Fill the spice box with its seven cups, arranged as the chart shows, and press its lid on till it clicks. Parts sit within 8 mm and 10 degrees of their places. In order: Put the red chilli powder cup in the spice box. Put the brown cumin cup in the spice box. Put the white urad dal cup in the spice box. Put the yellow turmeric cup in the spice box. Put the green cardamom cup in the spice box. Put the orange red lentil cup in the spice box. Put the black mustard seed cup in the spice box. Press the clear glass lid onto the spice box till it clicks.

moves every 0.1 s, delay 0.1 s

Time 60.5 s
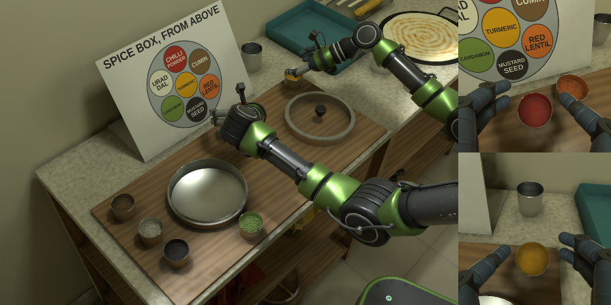C549 R549716530446561558565487575062t500460645i512539646m488539646e647695447 L498716477462559571591513539062t500540645i512461646m488461646e566679372

hold
L500505499t500506500i500494500m500494500
L500511499501501500500t500507500i500493500m500493500
L500519499
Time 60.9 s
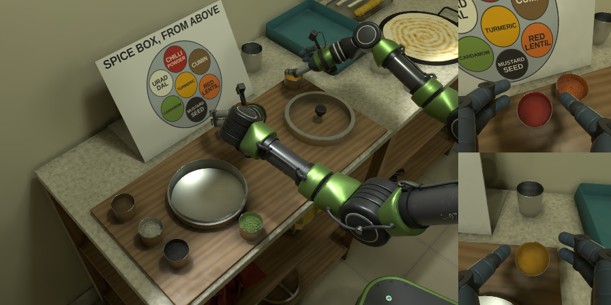C549 R549716530446561558565487575062t500460645i512539646m488539646e647695447 L498716477462559571591513538064t500541645i512461646m488461646e566679372

L499523499
L499523498i500498500m500498500
L500518498
L501511498
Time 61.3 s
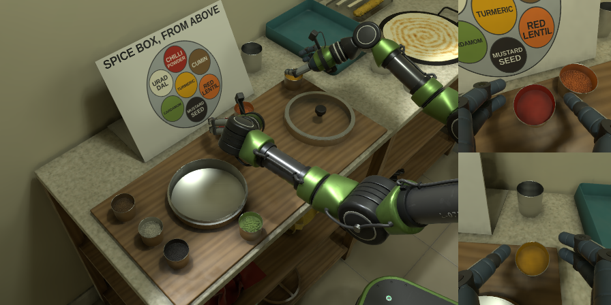C549 R549716530446561558565487575062t500460645i512539646m488539646e647695447 L497724478462558572592513538075t500547645i512455646m488455646e565678372

L501505499
hold
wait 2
Lt500491500i500509500m500509500
L500500499t500487500i500512500m500512500
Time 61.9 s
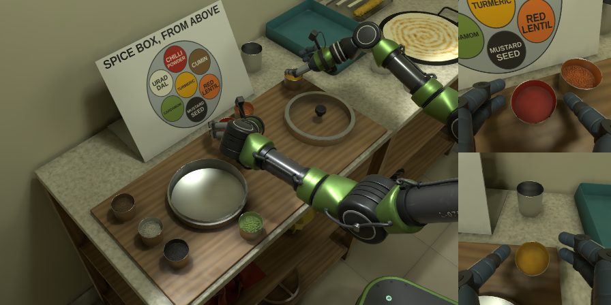C549 R549716530446561558565487575062t500460645i512539646m488539646e647695447 L497727478462559572592513538076t500547645i512454647m488454647e565678373

Lt500487500i500512500m500512500
Lt500496500i500503500m500503500
Lt500486497i500511498m500511498
L501498499t500475493i500519496m500520496
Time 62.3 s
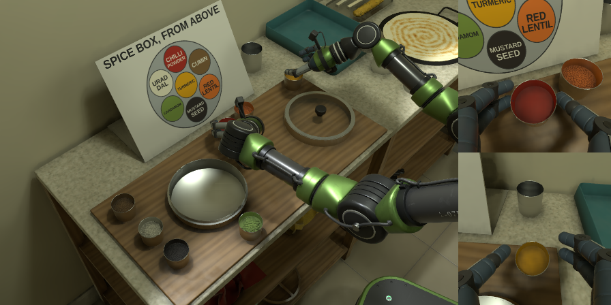C549 R549716530446561558565487575062t500460645i512539646m488539646e647695447 L497727478462559572592513538053t500535645i512465647m488465647e565678373

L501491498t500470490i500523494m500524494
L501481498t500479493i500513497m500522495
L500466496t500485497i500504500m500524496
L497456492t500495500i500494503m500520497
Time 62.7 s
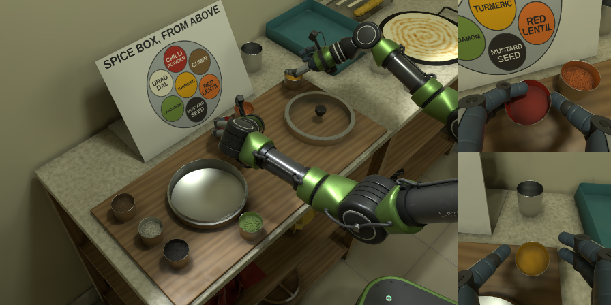C549 R549716530446561558565487575062t500460645i512539646m488539646e647695447 L497726478462559572592513538038t500526643i512483642m488460647e565678372

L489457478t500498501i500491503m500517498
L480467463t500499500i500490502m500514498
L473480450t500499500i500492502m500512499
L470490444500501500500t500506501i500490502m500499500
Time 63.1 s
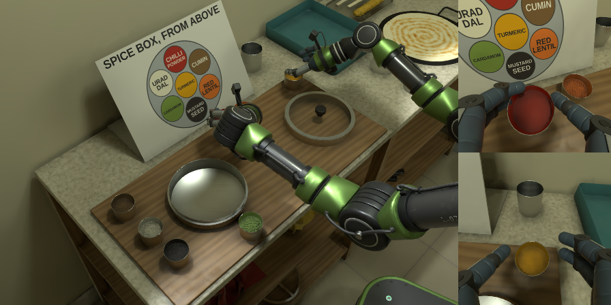C549 R549716530446561557565488575062t500460645i512539646m488539646e647695447 L494711472462559572592513538037t500527644i512478645m488469646e565680369

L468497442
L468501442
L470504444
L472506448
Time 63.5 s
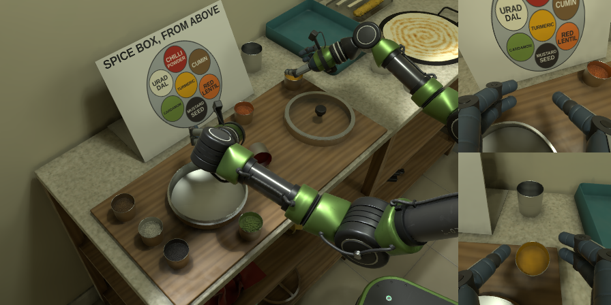C549 R549716530446561557565487575062t500460645i512539646m488539646e647695447 L484709455463559572592513537046t500532645i512470647m488469646e561681361

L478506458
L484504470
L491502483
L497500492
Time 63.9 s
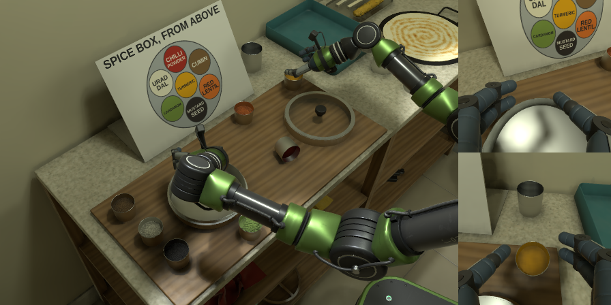C549 R549716530446561558565487575062t500460645i512539646m488539646e647695447 L474711437463558572592513537048t500533645i512468647m488468646e558680355

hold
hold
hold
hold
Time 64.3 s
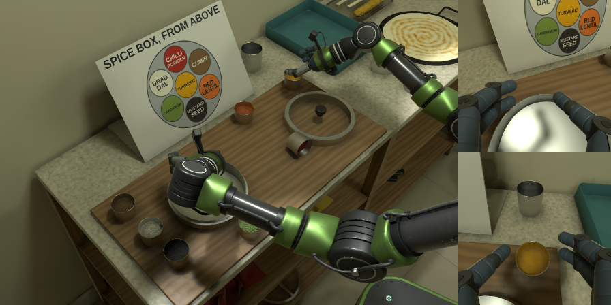C549 R549716530446561558565487575062t500460645i512539646m488539646e647695447 L473711435463559572592513537048t500533645i512468647m488468646e557680354

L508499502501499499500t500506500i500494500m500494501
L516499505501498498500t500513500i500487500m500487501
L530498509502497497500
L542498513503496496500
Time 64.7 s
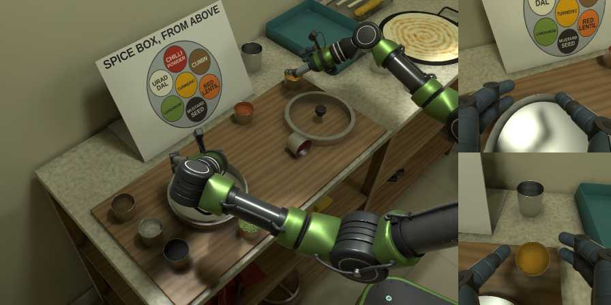C549 R549716530446561558565487575062t500460645i512539646m488539646e647695447 L475711436463559572592512538057t500538645i512464647m488463647e559681354

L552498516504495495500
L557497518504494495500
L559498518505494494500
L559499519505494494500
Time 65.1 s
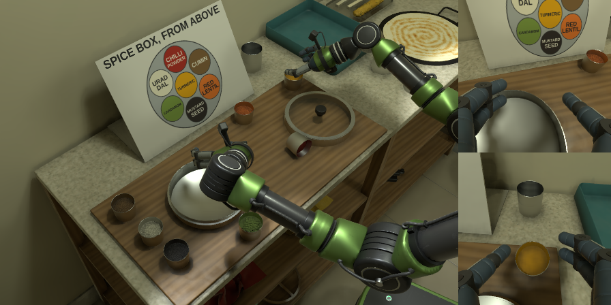C549 R549716530446561558565487575062t500460645i512539646m488539646e647695447 L491711441461558572590506544073t500546645i512456647m488455647e572689352

L559501518505495494500
L559503519505495494500
L559507518505494494500
L559510518504494494500
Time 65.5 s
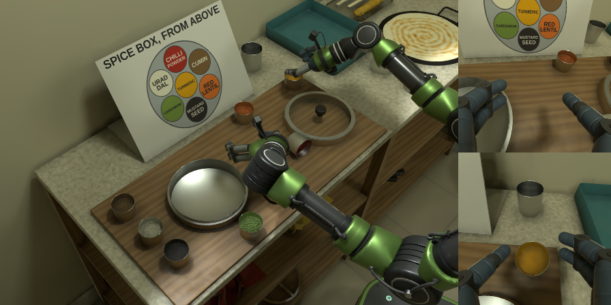C549 R549716530446561558565487575062t500460645i512539646m488539646e647695447 L511711447461557572586497550073t500546645i512456647m488455647e587694348

L558512518504494495500
L558512518505495495500
L555512517505495495500
L551511515504496495500
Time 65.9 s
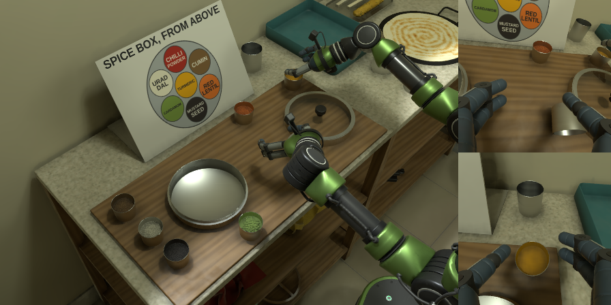C549 R549716530446561558565487575062t500460645i512539646m488539646e647695447 L531715454459557571582488556073t500546645i512456647m488455647e599697342

L540508512503496496500
L530506508503497497500
L517503504
L508501501501500499500
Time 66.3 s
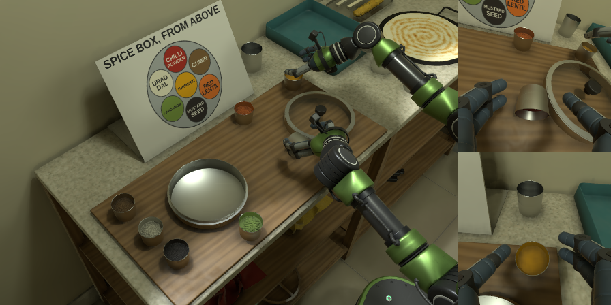C549 R549716530446561558565487575062t500460645i512539646m488539646e647695447 L546718458458556571578482560073t500546645i512456647m488455647e605698337

hold
hold
hold
L497505501498501498500t500499500
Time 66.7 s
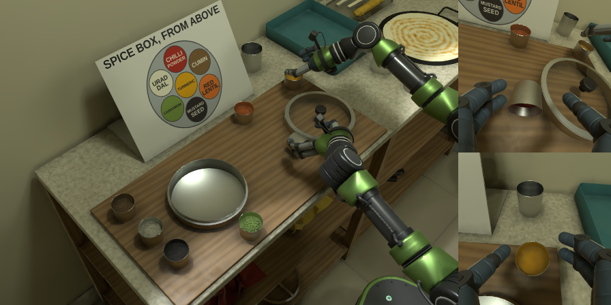C549 R549716530446561558565487575062t500460645i512539646m488539646e647695447 L548719459459556572578481560073t500546645i512456647m488455647e606698337

L495511502497502497500t500495500i500503500m500503500
L494518503496502496500t500499500i500501500m500502500
L495522503496502496500t500494500i500505500m500504500
L497523501t500501500i500500499m500500499
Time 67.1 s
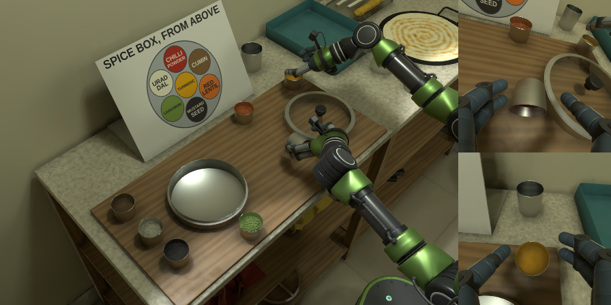C549 R549716530446561558565487575062t500460645i512539646m488539646e647695447 L547723460462560570578480559069t500543645i512457647m488457647e604698339

L499519500i500499500
L500512499i500498500m500499500
L501505499
hold
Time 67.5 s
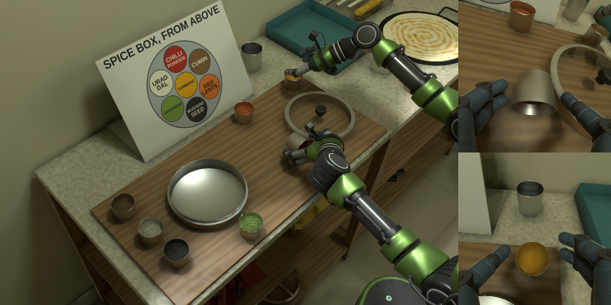C549 R549716530446561558565487575062t500460645i512539646m488539646e647695447 L546730460464562570578480559069t500543645i512457647m488457647e603698341

hold
L501500499t500496500i500504500m500504500
Lt500488500i500512500m500512500
Li500512500
L500500499t500495500i500504500m500504500
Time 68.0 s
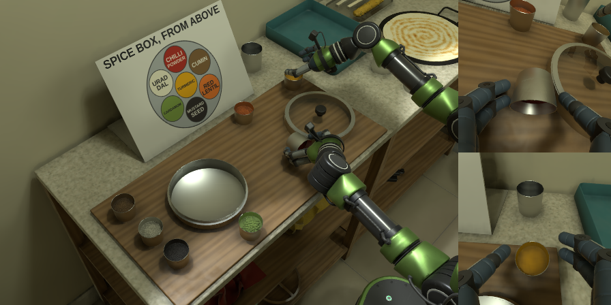C549 R549716530446561558565487575062t500460645i512539646m488539646e647695447 L546730460464562569578480559062t500540645i512461647m488461647e603698341

Li500502500m500501500
L500498499t500494499i500504499m500505499
L499491498t500485497i500511498m500512498
L498483497t500477494i500517496m500518496
L498477496i500517496m500519495
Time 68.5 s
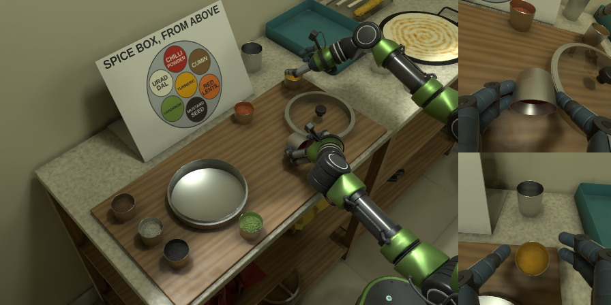C549 R549716530446561558565487575062t500460645i512539646m488539646e647695447 L546729460464562569578480559049t500533645i512468646m488466647e603698341

L498477496t500479494i500518496
L499483497i500517496m500519496
Lt500480494m500518496
Lt500481495i500516497
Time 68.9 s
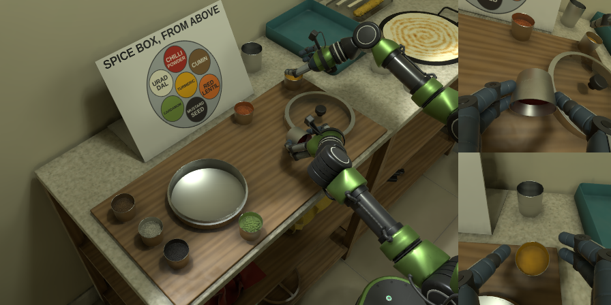C549 R549716530446561558565487575062t500460645i512539646m488539646e647695447 L545722459464562569578480559048t500532645i512468646m488467646e603698340

Li500515497m500517497
hold
L500499499500501501500
L498497498500503503500
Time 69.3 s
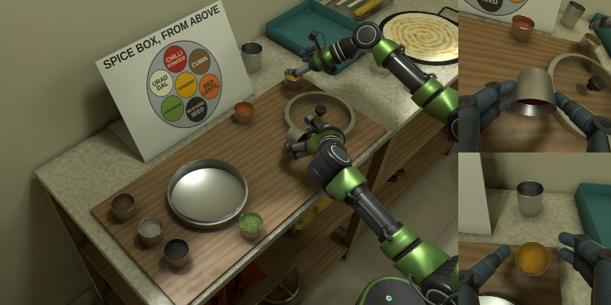C549 R549716530446561558565487575062t500460645i512539646m488539646e647695447 L545722459464562569578480559048t500532645i512468646m488466647e602698341

L495495497499506506500t500482496
L491491495498510511500
L488489494498513514500
L487488493497515516500
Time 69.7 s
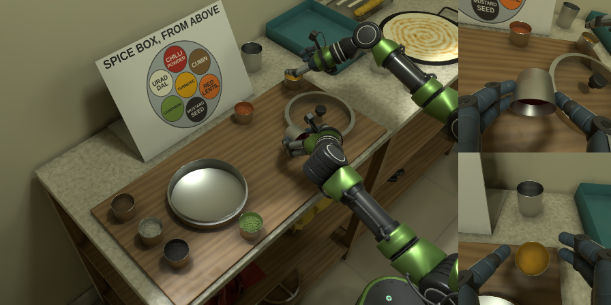C549 R549716530446561558565487575062t500460645i512539646m488539646e647695447 L543720459464560572584488552048t500532645i512468646m488467647e602698341

L485489493497516517500t500483496i500514497m500516497
L485490493496516518500m500515497
L483491492496515518500i500513497
L483492492495515518500
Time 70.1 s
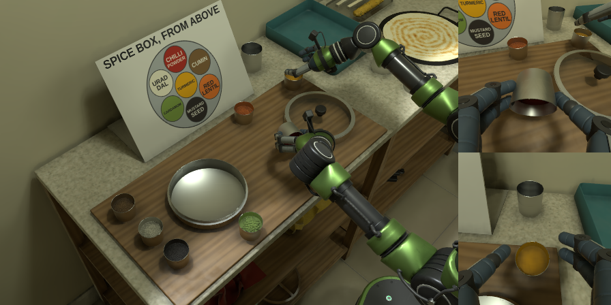C549 R549716530446561558565487575062t500460645i512539646m488539646e647695447 L538716457466555576593508535048t500532645i512468646m488467647e598697344

L482493492495515517500
L481494492495515517500
L481494492495514518500
L481495491494514518500
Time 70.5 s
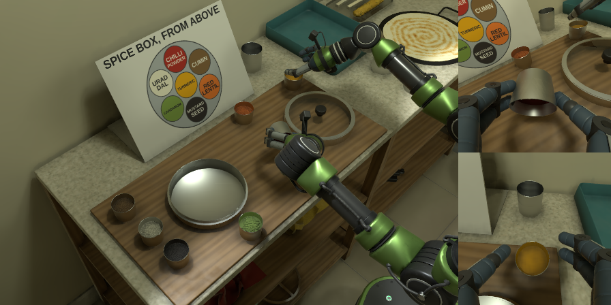C549 R549716530446561558565487575062t500460645i512539646m488539646e647695447 L532714455469553579594527519048t500532645i512468646m488467647e593696347

L481495491493514518500
L481494492493514518500
L480494492493514518500
L480495492493513518500
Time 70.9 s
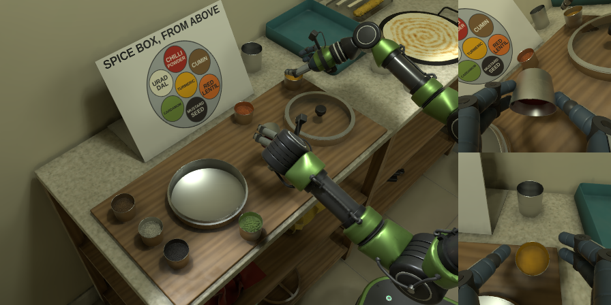C549 R549716530446561558565487575062t500460645i512539646m488539646e647695447 L524713452471552581586551498048t500532645i512468646m488467647e589694350

L481496492492513518500
L481497492491513518500
L481498491491513518500
L480498491491513517500
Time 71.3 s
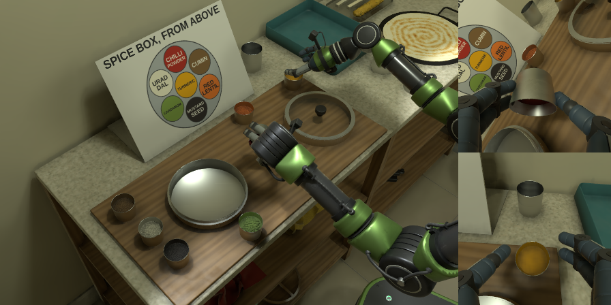C549 R549716530446561558565487575062t500460645i512539646m488539646e647695447 L517712449473553580572567480048t500532645i512468646m488467647e584693353

L481499492491513517500
L481499492490512517500
L481499492490512517500
L481499492489512517500
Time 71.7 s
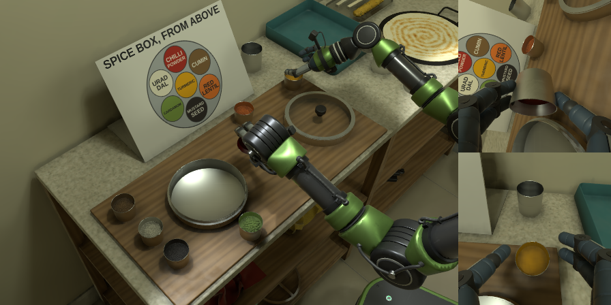C549 R549716530446561558565487575062t500460645i512539646m488539646e647695447 L511712447474556579555576464048t500532645i512468646m488467647e580691356

L481498492489513517500
L482499492489513517500
L481499492488512517500
L481499493488512517500
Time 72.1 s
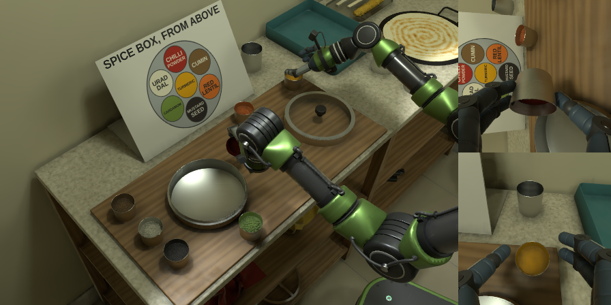C549 R549716530446561558565487575062t500460645i512539646m488539646e647695447 L503712444475561575528579446048t500532645i512468646m488467647e577689359

L482499493488512516500
L482499493488513516500
L482498492488513516500
L483499492487513515500
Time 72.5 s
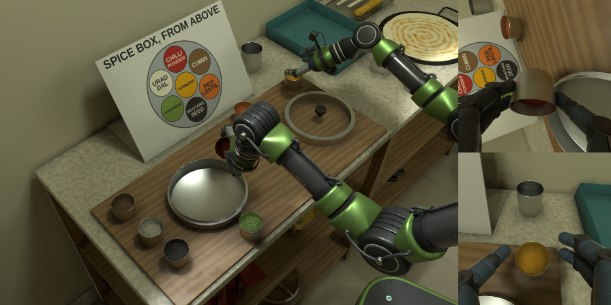C549 R549716530446561558565487575062t500460645i512539646m488539646e647695447 L496712442473566570503574432048t500532645i512468646m488467647e574687361

L483499493487513515500
L483500493487513515500
L483500493487513514500
L484501493487513514500
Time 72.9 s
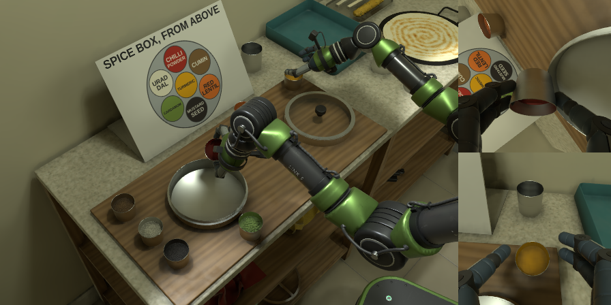C549 R549716530446561558565487575062t500460645i512539646m488539646e647695447 L491712440472571565482563424048t500532645i512468646m488467647e573686363

L485501493487514514500
L485502494487514514500
L485502494486515513500
L485503494487515512500
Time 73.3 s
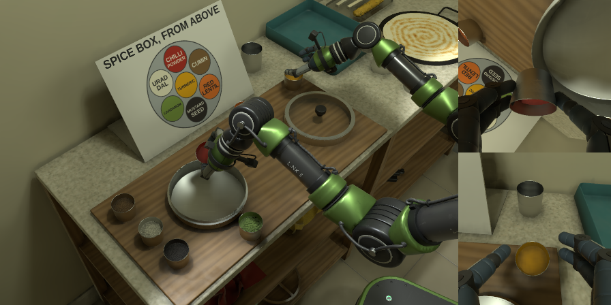C549 R549716530446561558565487575062t500460645i512539646m488539646e647695447 L485713438470576558460545421048t500532645i512468646m488467647e572685364

L485503494487515512500
L486505493487515512500
L486504493487516512500
L486505493487516511500
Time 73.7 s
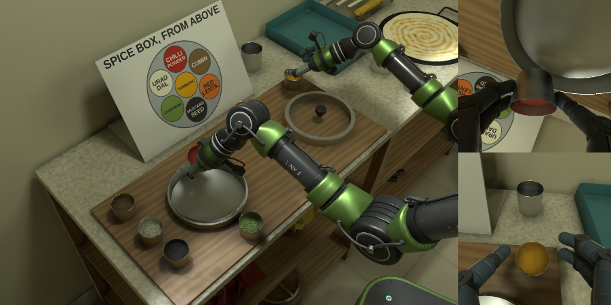C549 R549716530446561558565487575062t500460645i512539646m488539646e647695447 L479714436469580551440525424048t500532645i512468646m488467647e571684365

L486504494487516511500
L488504495489514509500
L491503496492511507500
L495501497496506504500
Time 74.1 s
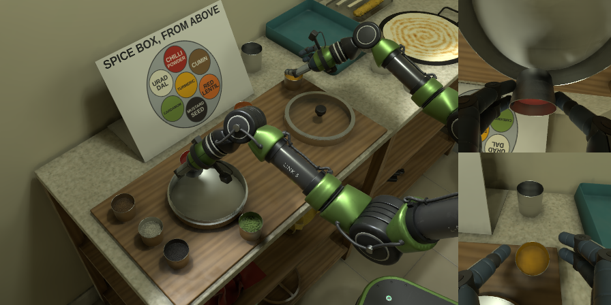C549 R549716530446561558565487575062t500460645i512539646m488539646e647695447 L474717434468584544423504436048t500532645i512468646m488467647e570684365

L498500498
hold
L500499499500500501500
hold
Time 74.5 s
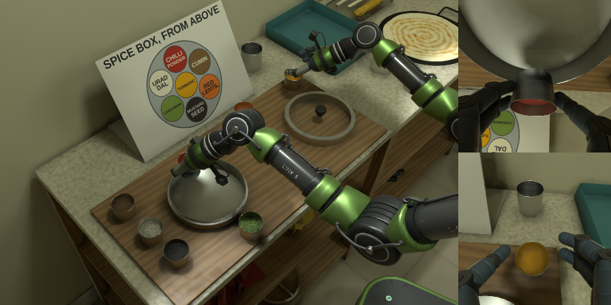C549 R549716530446561558565487575062t500460645i512539646m488539646e647695447 L473717434468584543421501439048t500532645i512468646m488467647e570684365

L501499499
L501500499
L502505498
L503512498
L503520498
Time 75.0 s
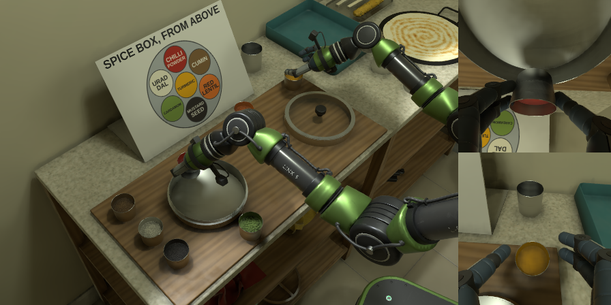C549 R549716530446561558565487575062t500460645i512539646m488539646e647695447 L473718434467584543421500439048t500532645i512468646m488467647e571684365

L502525499
L501524499
L501519499
L501511499
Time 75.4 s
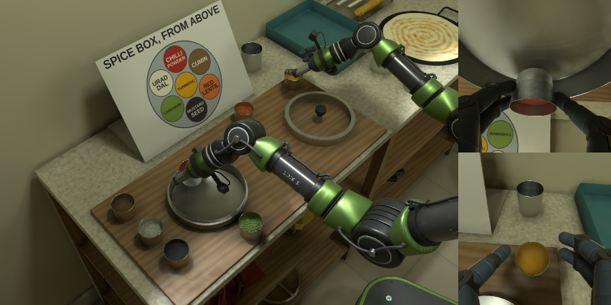C549 R549716530446561558565487575062t500460645i512539646m488539646e647695447 L473726433467584543421500439048t500532645i512468646m488467647e572685364

hold
hold
hold
Lt500487497i500510498m500512498
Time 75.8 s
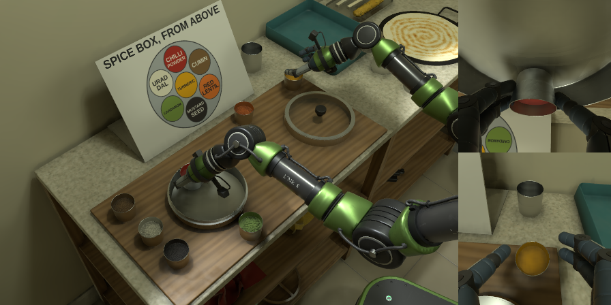C549 R549716530446561558565487575062t500460645i512539646m488539646e647695447 L474729434467584543421500439048t500532645i512468646m488466647e572685364

L500498499t500496499i500504499m500504499
Lt500501500i500499500m500499500
L500496499t500502500i500498500m500498500
L501489499t500503500i500497500m500497500
L501480499t500504500i500496500m500496500
L500473498503497498500t500508500i500493500m500493500
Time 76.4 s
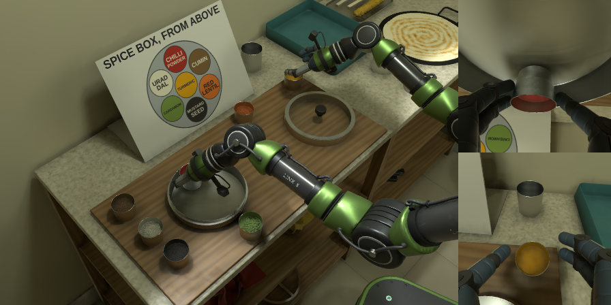C549 R549716530446561558565487575062t500460645i512539646m488539646e647695447 L473727433467584543421500439054t500536645i512466646m488464647e572685364

L499470498507492496500t500506500m500496500
L498474497511488494500
L498479497513485493500t500501500
L498483496514484492500
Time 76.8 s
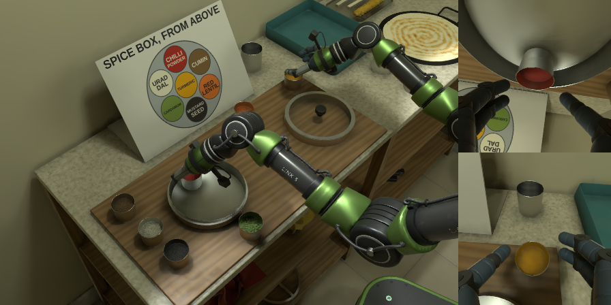C549 R549716530446561558565487575062t500460645i512539646m488539646e647695447 L473717433467582547427509432065t500542645i512460646m488459647e570684364

L497485496514483492500
L495488495515483492500
L494490495515484491500
L493493495515484491500
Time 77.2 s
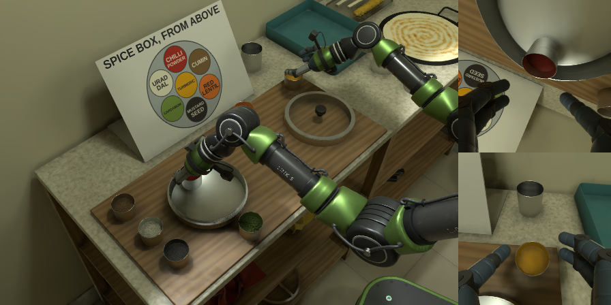C549 R549716530446561558565487575062t500460645i512539646m488539646e647695447 L471713432464576554444529422065t500542645i512460646m488459647e568684364

L492495494515484491500
L491497493514483492500
L491498493515483492500
L490498493515483492500
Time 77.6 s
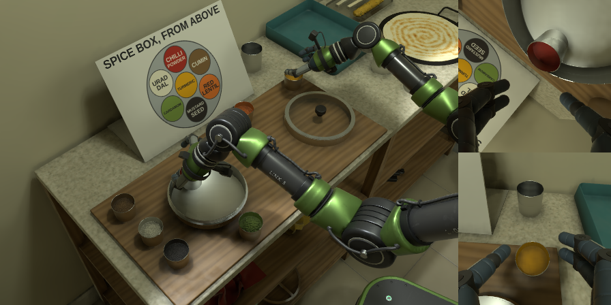C549 R549716530446561558565487575062t500460645i512539646m488539646e647695447 L468711431460570559464548420065t500542645i512460646m488459647e566683363

L489499493515484492500
L489498493514484491500
L489498492514484491500
L489498493515483491500
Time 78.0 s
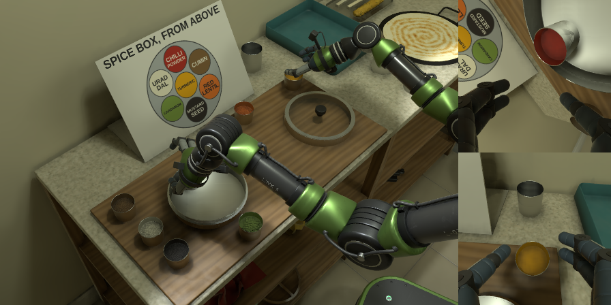C549 R549716530446561558565487575062t500460645i512539646m488539646e647695447 L464710429455564563486564425065t500542645i512460646m488459647e564682361

L489499493515483492500
L489499492515483492500
L489500492515484492500
L489500492515484491500
